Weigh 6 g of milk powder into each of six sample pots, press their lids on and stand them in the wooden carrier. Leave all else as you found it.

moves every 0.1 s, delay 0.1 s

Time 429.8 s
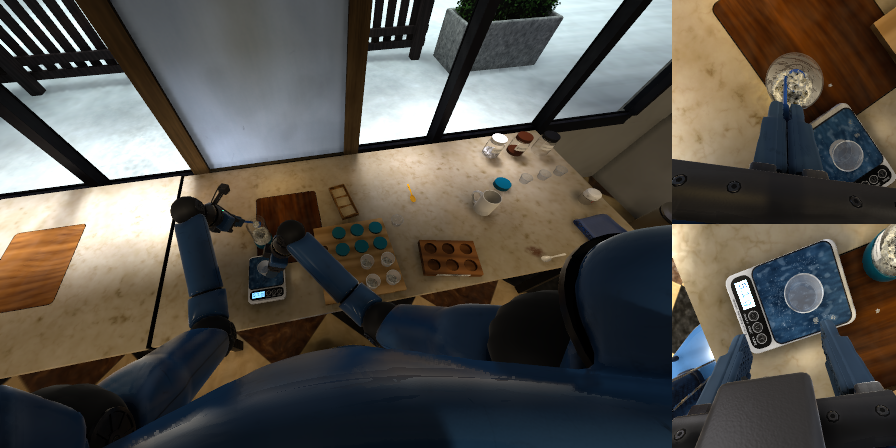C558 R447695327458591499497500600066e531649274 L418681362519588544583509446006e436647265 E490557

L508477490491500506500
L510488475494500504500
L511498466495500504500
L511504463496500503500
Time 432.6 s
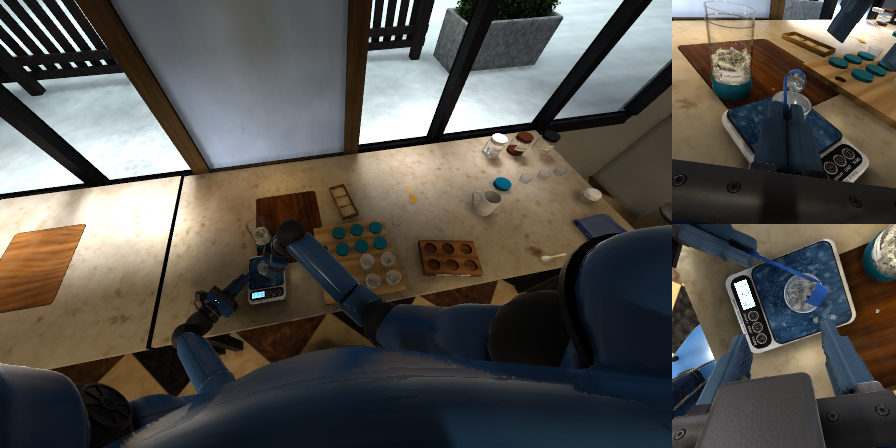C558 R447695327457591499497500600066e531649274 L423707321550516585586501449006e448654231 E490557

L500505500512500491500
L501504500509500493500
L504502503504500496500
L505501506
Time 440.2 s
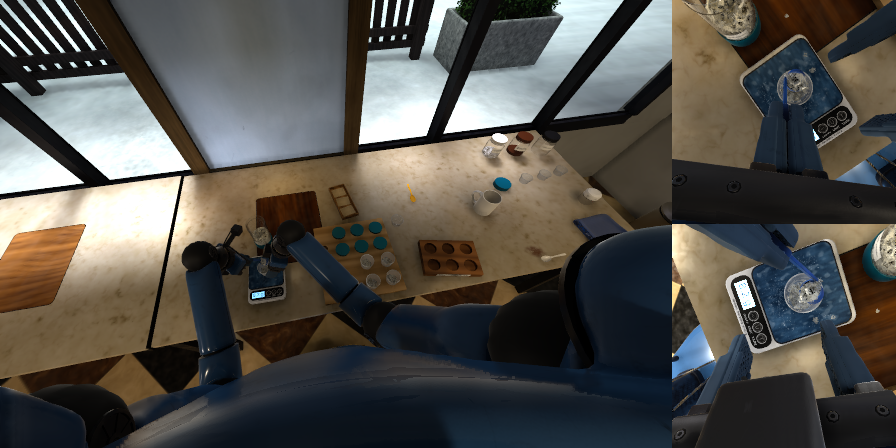C558 R447695327457591499497500600066e531649274 L429690328516591539583509445006e448654233 E490557

L494510493515500489500
L495510494514500489500
L496510494514500489500
L496511494515500489500
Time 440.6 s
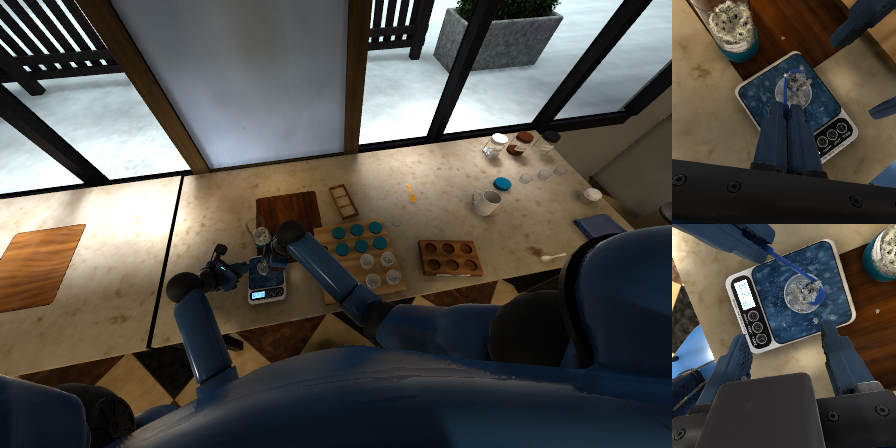C558 R447695327458591499497500600066e531649274 L427694325528578556584508447006e453654224 E490557

L496512494515500489500
L496512495514500489500
L496512495514500489500
L497512496514500489500
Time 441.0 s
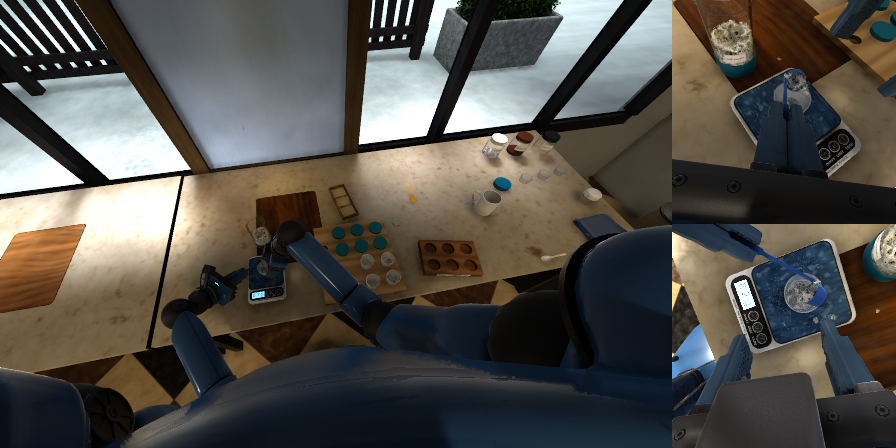C558 R447695327457591499497500600066e531649274 L425700323541555573585505448006e456654223 E490557

L498512497514500489500
L498511498513500490500
L499509498510500493500
L500504499505500496500
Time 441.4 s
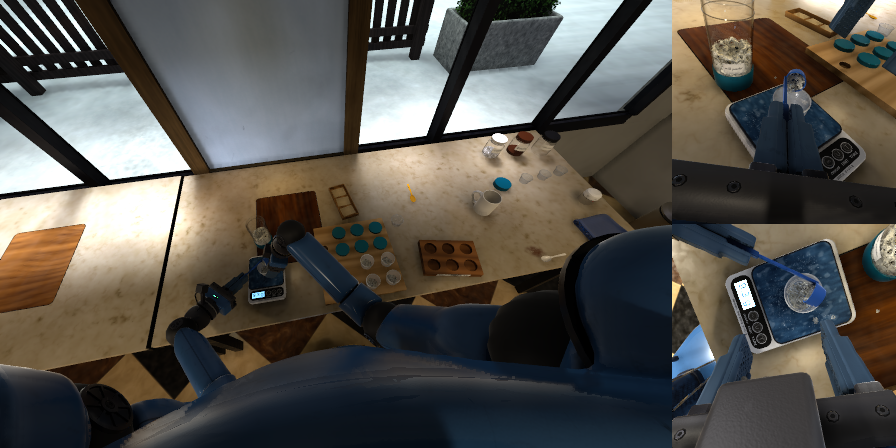C558 R447695327458591499497500600066e531649274 L424705321548530583586502449006e453654227 E490557

L500501499
hold
hold
hold
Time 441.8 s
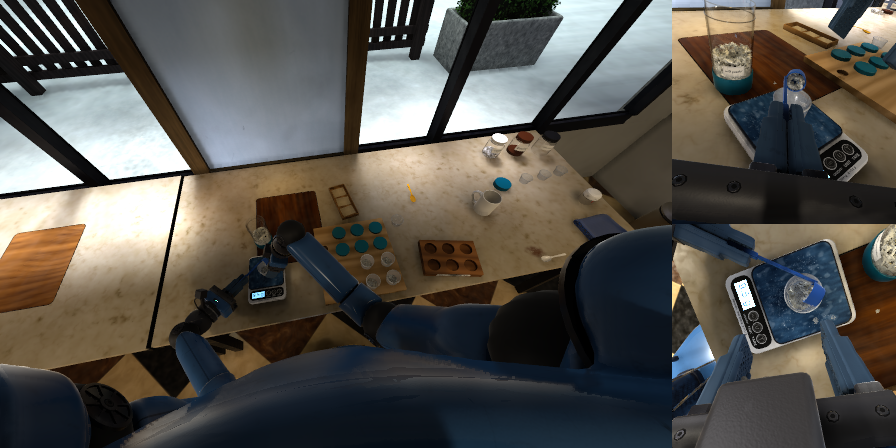C558 R447695327458591499497500600066e531649274 L423706321549525584586502450006e451654229 E490557

hold
L500504500507500495500
L499507500514500490500
L498508499516500488500
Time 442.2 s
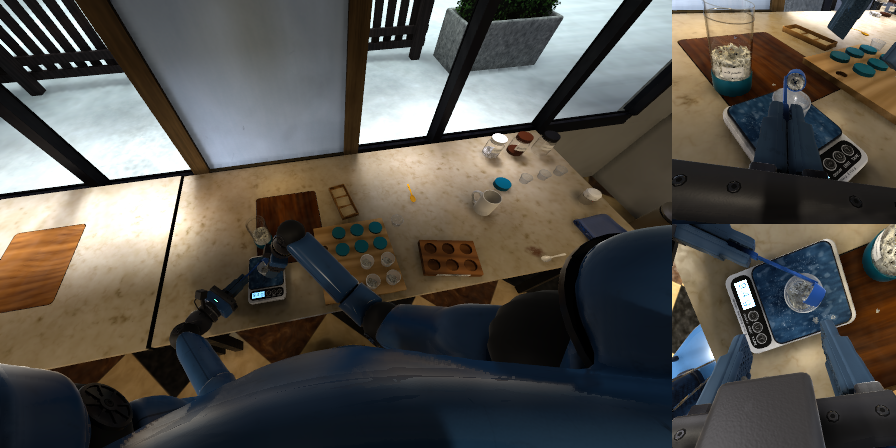C558 R447695327457591499497500600066e531649274 L423707321549520585586501449006e449654230 E490557

L498504499507500494500
L500498501493500505500
L502495501487500510500
L502495499492500506500
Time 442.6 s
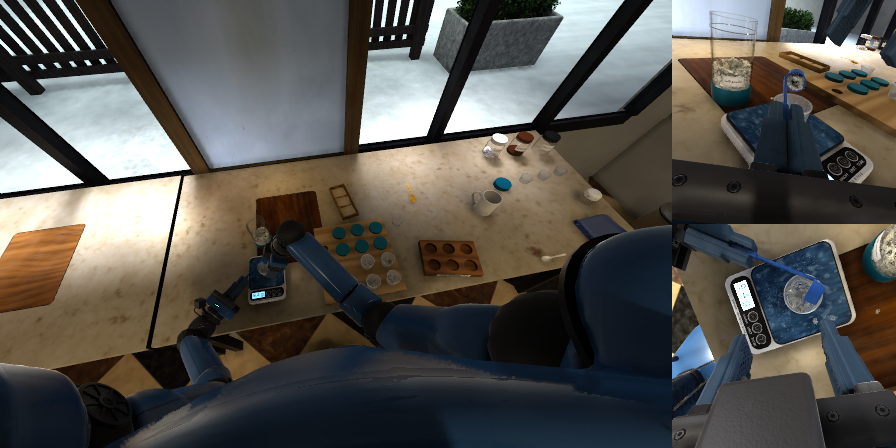C558 R448695327458591499497500600066e532649273 L423709321550509586586500449006e446654233 E490557

hold
hold
hold
hold
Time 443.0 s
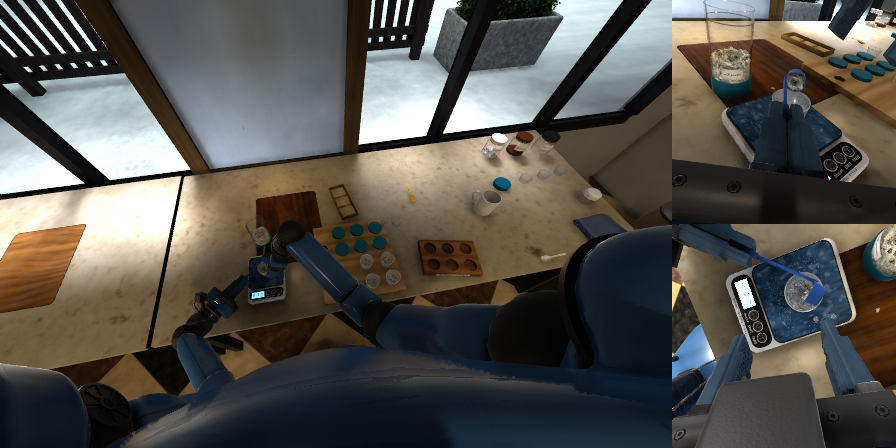C558 R447694328457590499497500600066e530649274 L423707321550518585586501449006e448654231 E490557

L501496501496500503500
L502491501492500507500
L502488501488500510500
L502486502486500511500
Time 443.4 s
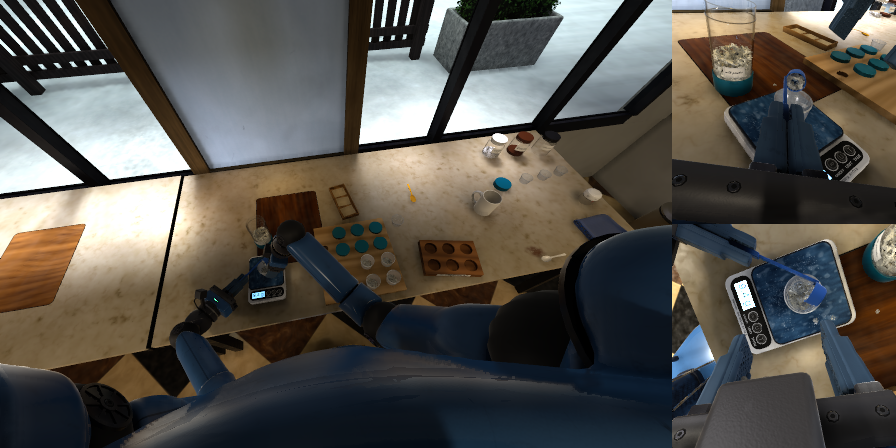C558 R447695327458591499497500600066e531649274 L423706321549526584586502449006e451654229 E490557

L502485504486500511500
L502485505486500511500
L503486505486500511500
L503485507487500510500
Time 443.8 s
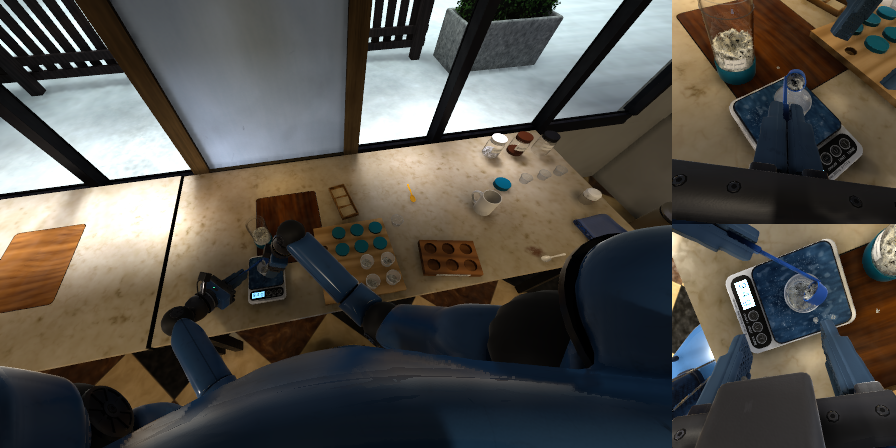C558 R447695327458591499497500600066e531649274 L424700323542551575586505449006e456654224 E490557

L501477513489500509500
L497468521491500507500
L494462526491500506500
L493460529490500507500
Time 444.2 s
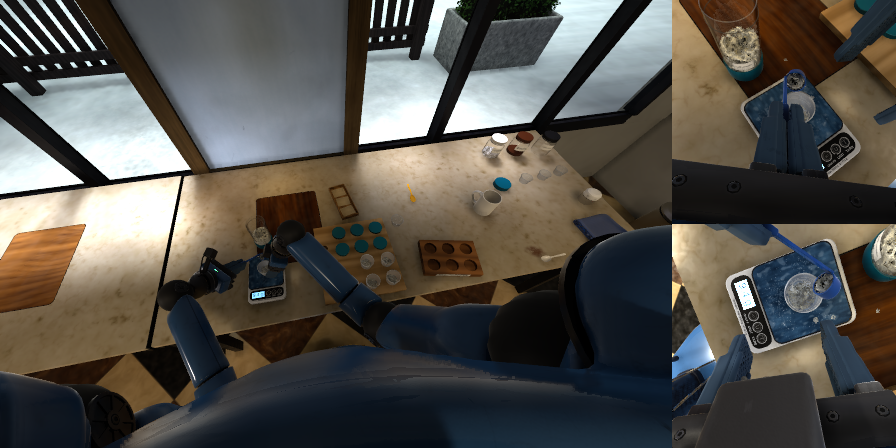C558 R447695328457591499497500600066e531649274 L424690329534569564585507448006e451654227 E490557

L493462533490500507500
L493466536490500508500
L493477542488500509500
L494487546486500511500
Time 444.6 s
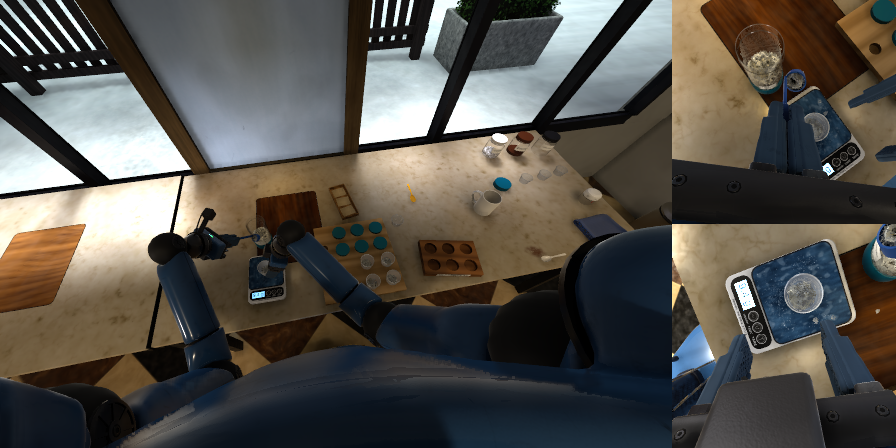C558 R447695327458591499497500600066e531649274 L421675341527580554584508447006e441653245 E490557

L496495545486500511500
L498500539487500510500
L502508527487500511500
L505515516486500511500
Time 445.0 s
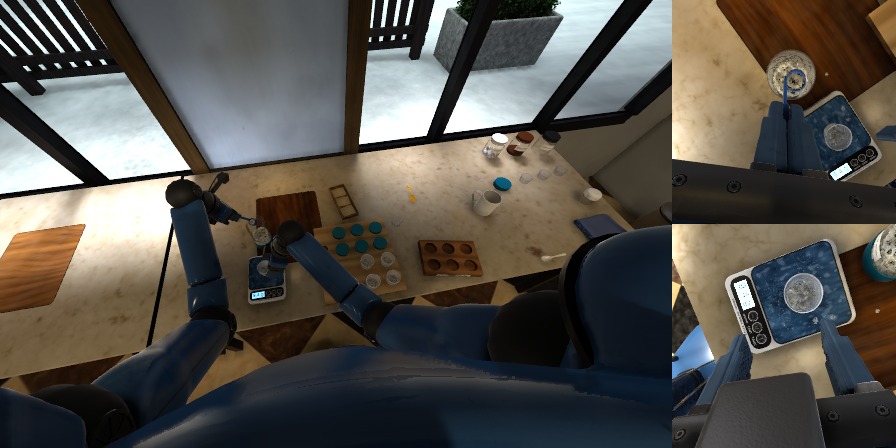C558 R447695327458591499497500600066e531649274 L419670360514592536583509445006e435644271 E490557

L507520510486500511500
L507522508487500511500
L507526508489500511500
L507529508491500510500
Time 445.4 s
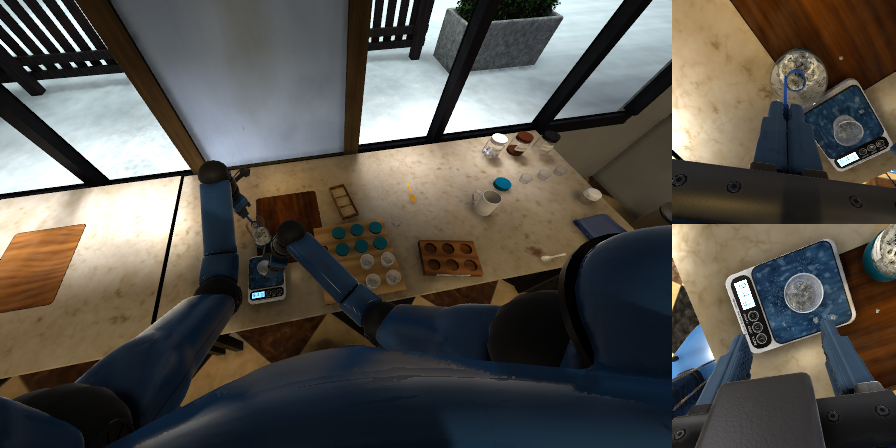C558 R447695327458591499497500600066e531649274 L421679368496599512581510442006e438636284 E490557

L507533506496500508500
L506534503500500506500
L503529500
L500520499500500499500
